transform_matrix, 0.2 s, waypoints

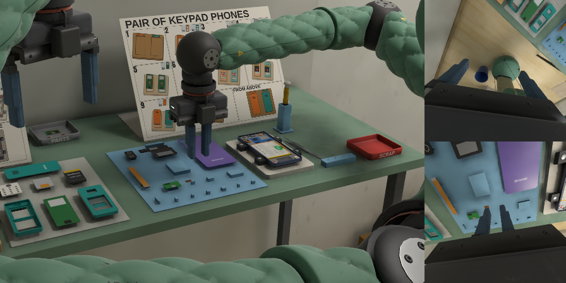R 648 -84 61, -1 -1 -100, -39 -92 1, 21. L 550 329 302, 0 0 -100, 0 -100 0, 110. Camera -111 798 604, 58 -71 -41, -77 -64 3
right matrix: 0.923 -0.385 -0.010 0.648 -0.385 -0.923 -0.007 -0.084 -0.007 0.010 -1.000 0.061; gripper: 0.021
left matrix: 1.000 0.001 -0.002 0.550 0.001 -1.000 0.000 0.329 -0.002 0.000 -1.000 0.302; gripper: 0.110

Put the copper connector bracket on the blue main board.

right matrix: 0.923 -0.385 -0.009 0.649 -0.385 -0.923 -0.003 -0.058 -0.007 0.006 -1.000 0.045
left matrix: 1.000 0.001 -0.001 0.550 0.001 -1.000 0.001 0.329 -0.001 -0.001 -1.000 0.302
